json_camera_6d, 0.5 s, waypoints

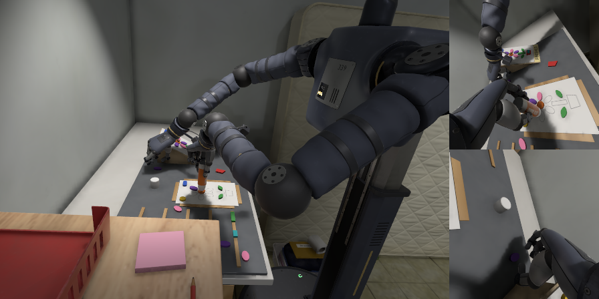R -273 55 1051, -31 74 60, -74 20 -64, 20, tips 17 23 106, 17 71 108, 6 44 74, -10 40 66, -21 39 60. L -70 72 867, -9 91 40, 43 40 -81, 22, tips 15 -30 124, 23 -67 126, 6 -67 125, -10 -43 56, -22 -42 51. Base. Camera 531, 9 -91 -40
{"right": {"position": [-0.273, 0.055, 1.051], "rotation": [0.591, 0.642, -0.488, -0.744, 0.199, -0.638], "gripper": 0.020, "thumb": [0.017, 0.023, 0.106], "index": [0.017, 0.071, 0.108], "middle": [0.006, 0.044, 0.074], "ring": [-0.010, 0.040, 0.066], "little": [-0.021, 0.039, 0.060]}, "left": {"position": [-0.070, 0.072, 0.867], "rotation": [0.900, -0.097, 0.425, 0.426, 0.399, -0.812], "gripper": 0.022, "thumb": [0.015, -0.030, 0.124], "index": [0.023, -0.067, 0.126], "middle": [0.006, -0.067, 0.125], "ring": [-0.010, -0.043, 0.056], "little": [-0.022, -0.042, 0.051]}, "base": [0.000, 0.000, 0.000]}

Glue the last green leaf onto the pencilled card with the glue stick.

{"right": {"position": [-0.273, 0.060, 1.052], "rotation": [0.589, 0.644, -0.489, -0.745, 0.197, -0.637], "gripper": 0.020, "thumb": [0.016, 0.022, 0.106], "index": [0.016, 0.071, 0.108], "middle": [0.006, 0.044, 0.074], "ring": [-0.010, 0.040, 0.066], "little": [-0.021, 0.039, 0.059]}, "left": {"position": [-0.071, 0.075, 0.869], "rotation": [0.900, -0.096, 0.425, 0.425, 0.402, -0.811], "gripper": 0.007, "thumb": [0.017, -0.055, 0.115], "index": [0.021, -0.053, 0.122], "middle": [0.007, -0.055, 0.120], "ring": [-0.010, -0.043, 0.055], "little": [-0.021, -0.042, 0.051]}, "base": [0.000, 0.000, 0.000]}
